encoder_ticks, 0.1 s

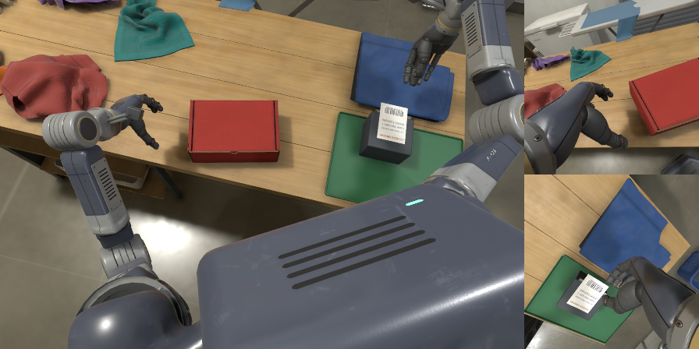R joints 58 87 -74 44 79 -110 15, 455 -485 941, -65 37 -67, 58 -33 -75, 26, tips 15 27 124, 21 67 125, 4 68 125, -13 68 121, -27 70 109. L joints 31 36 -24 100 42 -98 8, 514 179 907, -11 -35 -93, -98 20 4, 88, tips 15 5 124, 24 -98 125, 6 -98 125, -10 -40 66, -21 -39 60. Torso joints 517. Base. Camera 99 61 1610, 30 -13 -95, -29 -96 5
2708,3035,1211,2546,2943,802,2217,26,15,27,124,21,67,125,4,68,125,-13,68,121,-27,70,109,2405,2463,1770,3181,2528,938,2141,88,15,5,124,24,-98,125,6,-98,125,-10,-40,66,-21,-39,60,517,0,0,2048

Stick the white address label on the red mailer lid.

2684,3010,1199,2499,2934,804,2190,26,15,26,124,21,68,125,4,68,126,-13,68,122,-27,70,109,2404,2464,1770,3180,2528,939,2141,88,15,4,124,24,-98,125,6,-98,125,-10,-40,65,-21,-39,60,516,0,0,2048
